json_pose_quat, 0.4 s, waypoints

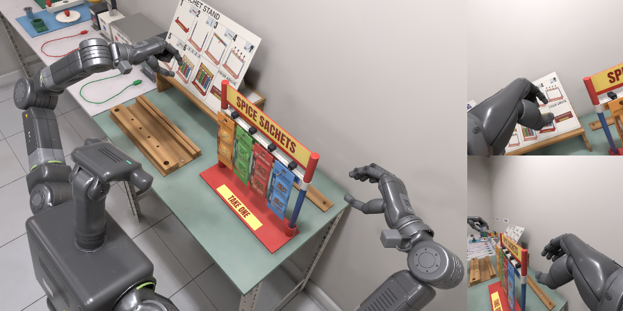R 539 -360 394, 8 78 -61, 75 36 56, 36, tips 15 21 124, 21 72 125, 4 72 125, -12 73 122, -27 75 109. L 527 234 390, 56 -25 -79, -82 -3 -57, 12, tips 15 -28 125, 15 -66 126, 6 -43 74, -10 -40 66, -22 -39 59. Base. Camera 13 -479 1003, 49 44 -75, 71 -70 5
{"right": {"position": [0.539, -0.360, 0.394], "rotation": [0.147, -0.388, -0.811, -0.414], "gripper": 0.036, "thumb": [0.015, 0.021, 0.124], "index": [0.021, 0.072, 0.125], "middle": [0.004, 0.072, 0.125], "ring": [-0.012, 0.073, 0.122], "little": [-0.027, 0.075, 0.109]}, "left": {"position": [0.527, 0.234, 0.390], "rotation": [0.126, -0.651, 0.687, -0.299], "gripper": 0.012, "thumb": [0.015, -0.028, 0.125], "index": [0.015, -0.066, 0.126], "middle": [0.006, -0.043, 0.074], "ring": [-0.010, -0.040, 0.066], "little": [-0.022, -0.039, 0.059]}, "base": [0.000, 0.000, 0.000]}

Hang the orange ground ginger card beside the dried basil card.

{"done": true}
